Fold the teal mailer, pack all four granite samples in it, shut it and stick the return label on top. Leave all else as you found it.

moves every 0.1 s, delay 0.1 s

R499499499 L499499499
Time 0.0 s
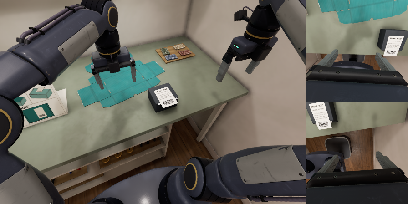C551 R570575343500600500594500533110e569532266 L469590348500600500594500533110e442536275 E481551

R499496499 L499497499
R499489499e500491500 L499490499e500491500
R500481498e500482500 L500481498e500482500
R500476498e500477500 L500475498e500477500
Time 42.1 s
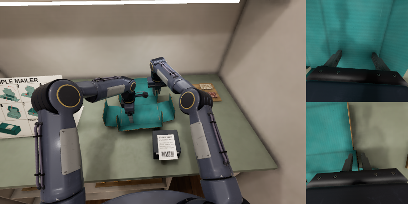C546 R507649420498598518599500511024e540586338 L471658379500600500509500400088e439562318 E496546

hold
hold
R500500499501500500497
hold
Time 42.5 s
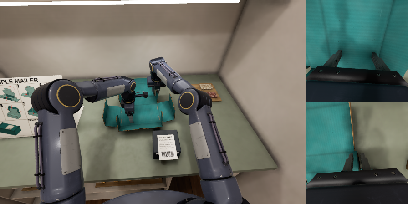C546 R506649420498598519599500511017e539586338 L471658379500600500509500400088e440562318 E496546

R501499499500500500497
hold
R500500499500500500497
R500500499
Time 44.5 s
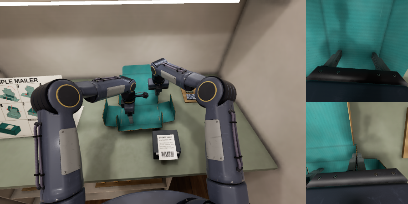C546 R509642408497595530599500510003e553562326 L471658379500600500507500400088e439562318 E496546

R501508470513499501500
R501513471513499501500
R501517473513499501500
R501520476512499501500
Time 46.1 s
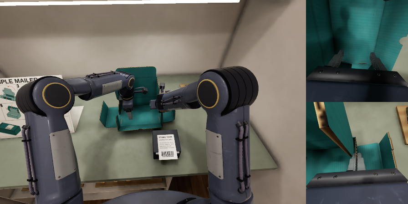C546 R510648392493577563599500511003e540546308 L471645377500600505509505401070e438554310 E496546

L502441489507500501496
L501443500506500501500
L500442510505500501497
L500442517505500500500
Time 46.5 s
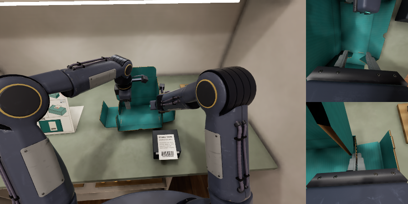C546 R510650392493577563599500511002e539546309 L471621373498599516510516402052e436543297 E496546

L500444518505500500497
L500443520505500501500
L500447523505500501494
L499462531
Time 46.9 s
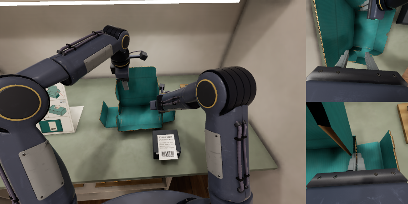C546 R510650392493577563599500511002e539546309 L471596381498597523509523403046e439543297 E496546

L497479539
L497498536
L498516523
R499508497 L498528514500500500460
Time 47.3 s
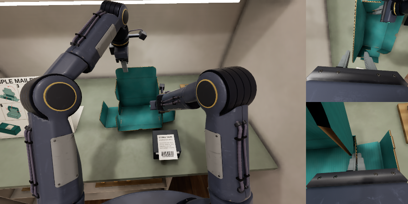C546 R510650392493578563599500511002e539546308 L470586395498597525509525404040e448551309 E496546

L498531510
L499524507
L500512503500500500500
L499509511502500501500
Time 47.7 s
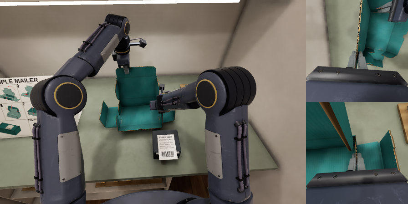C546 R510650392493577563599500511002e539546309 L470596400498597525510525404003e447554312 E496546

L498514529505500501500
L496521541509500501500
L496528543511500502500
L497533538511500502500
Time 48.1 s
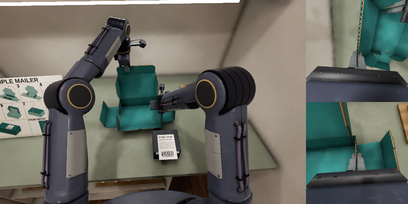C546 R510650392493577563599500511002e539546309 L468600412497594534510534407002e450562319 E496546

L497536535510500501500
L498538529507500501500
L498540525505500501500
L499542520504500501500
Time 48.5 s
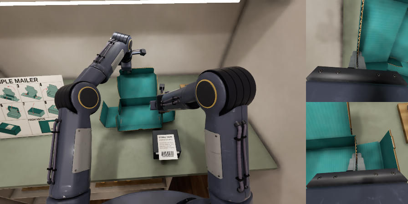C546 R510650392493577563599500511002e539546308 L467615426496589546509546412002e450570324 E496546

L499544516
L499545510
L499546505500499501500
L499545498
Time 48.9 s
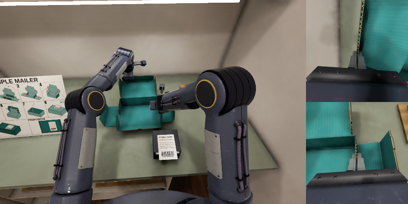C546 R510650392493577563599500511002e539546308 L467631431497588547508547412002e450576327 E496546

L499545493502499501500
L499534492
L498518495
L497495503
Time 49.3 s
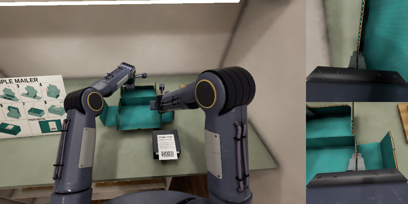C546 R510650392493577563599500511002e539546309 L468649428497588547507548412002e448577328 E496546

L497474510500498501500
L497458511500498500524
L497453505
L498451499502499500500
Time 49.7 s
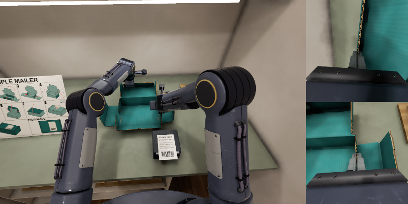C546 R510650392493577563599500511002e539546308 L467637431496588546508547412002e450577328 E496546

L500450493502499501500
L502453486501499500519
L502459482
L502462479500500500510e492476484
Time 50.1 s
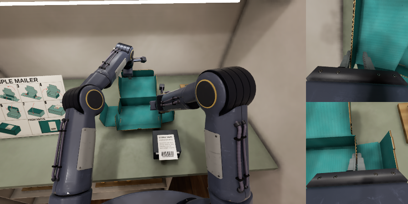C546 R510650392493577563599500511002e539546308 L467618428496588548509548413041e450568323 E496546

L502463479
L502475472499500500512
L503495458497500500500
L503510446495500500513
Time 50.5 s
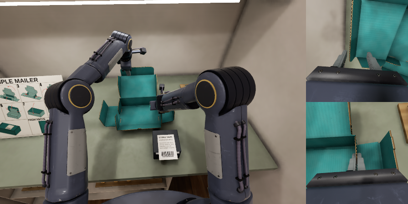C546 R510650392493577563599500511002e539546308 L468606417495588547508548412062e445556313 E496546

L502515442495500499500
L500516445495500499504
L496519446496500499500
L493522447496500500500
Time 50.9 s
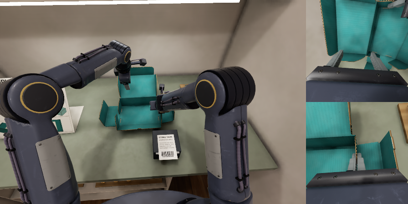C546 R510650392493577563599500511002e539546309 L468612394496591542509542410079e437544298 E496546

L489523448
L487524449497500500500
L485524450
L484526454497500500500
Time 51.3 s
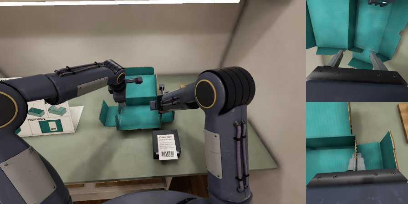C546 R510650392493577563599500511002e539546309 L464622373496592539509539408079e431538284 E496546

L480530459495500500500
L482525472495500499500
L490513486
hold
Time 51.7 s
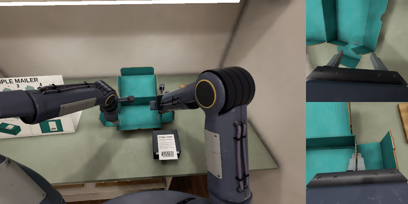C546 R510650392493577563599500511002e539546309 L457632359497594535509535407079e428536279 E496546

hold
hold
hold
L497509508500501500500
L495517518499502500500
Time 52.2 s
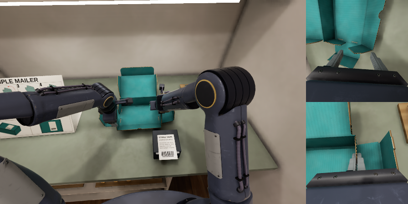C546 R510650392493577563599500511002e539546309 L456633358497594534509534406079e428537280 E496546

L495513526495502500500
L497503530491501500500
L498502530489500499500
L497507529489500499500
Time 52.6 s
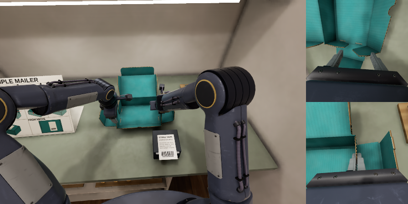C546 R510650392493577563599500511002e539546309 L454637369498597525507525403080e428543294 E496546

L498512525489500499500
L498515520489500499500
L499518514489499499500
L499519508491499500500
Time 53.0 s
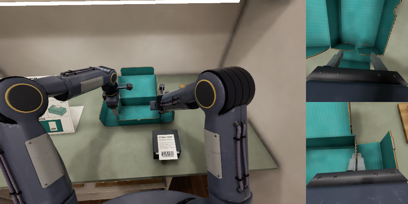C546 R510650392493577563599500511002e539546309 L453639378500600509507509401079e429551305 E496546

L500516503495500500500
hold
hold
R499502497499500500540
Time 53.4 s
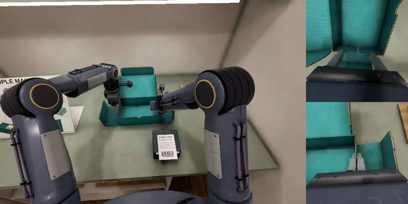C546 R510650392493577563599500511002e539546309 L453642382500600500508500400078e431556311 E496546

R500496497498500501540
R500484497494501502540e539499504
R500470496489501505540e555499503
R502465496486501506540e551501501
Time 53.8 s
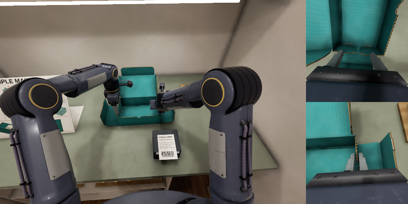C546 R510646391493581558600502510025e552546310 L453642382501600501508501400079e431556311 E496546

R502465496485501507540
R507472499485500508540
R512479502485498508540
R516486504485498508537
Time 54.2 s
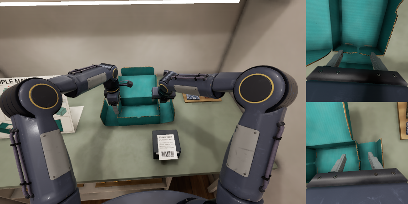C546 R512634390485589542599513507071e564547310 L453642382501600501508501400079e431556311 E496546

R517491504486497509500
R517501504487497509500
R516513503487497508500
R509529502489497506500
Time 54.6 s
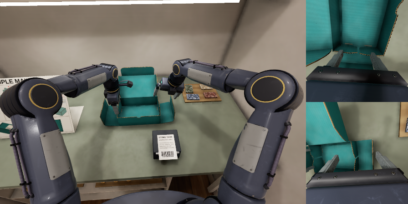C546 R519631392471594520596528507108e575556316 L453642382500600501508501400079e431556311 E496546

R500540500493498504500
R490544499495498502500
R486542498497499501500
R486525498
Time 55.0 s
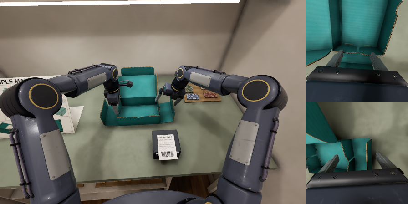C546 R519648392466593509594534507108e574565324 L453642381500600501508501400079e431556311 E496546

R490504498500500500500
R492485499501500505500
R490474499502501511500
R487470498504502515500
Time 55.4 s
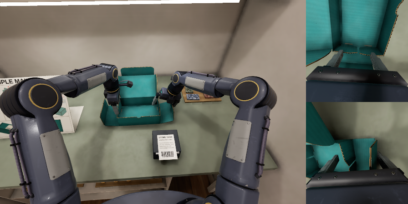C546 R515649392463593509593536507108e574565324 L453642381500600501508501400080e431556311 E496546

R483470498505503516500
R481475498505504517500
R480482498504504516464
R485494499503503512500
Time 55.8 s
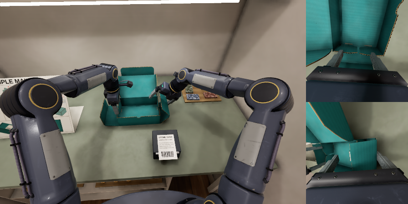C546 R509638391444581516583556506108e581563320 L453642382500600501508501400079e431556311 E496546

R492504499502502509460
R497507499501501506460
hold
hold
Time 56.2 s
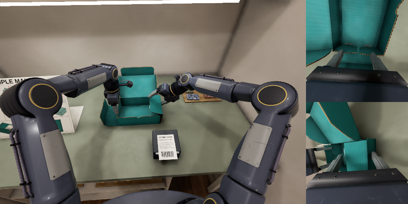C546 R505638391434572521575566505077e586566320 L453642382500600501508501400079e430556311 E496546

R498500499500500500492
R499504500504502493500
R499508501508505485493
R499509502511506480500
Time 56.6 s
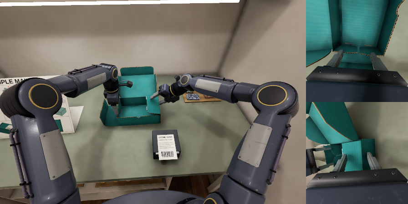C546 R505639391437574523577564506058e584565319 L453642381500600501508501400079e430556310 E496546

R499509502512506480495
R500509503513505480500e452473489
R500509503514505480491e445476488
R502508504515505481500
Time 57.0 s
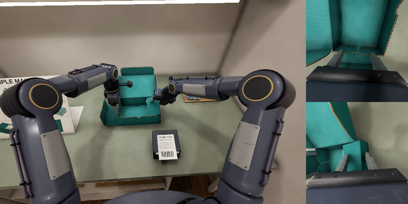C546 R506643393466584543594534508041e562550314 L453642382500600501508501400079e431556311 E496546

R501508504516504482490e426483481
R503507503516503485490e423491479
R501507503514501488496
R503507502512501490490
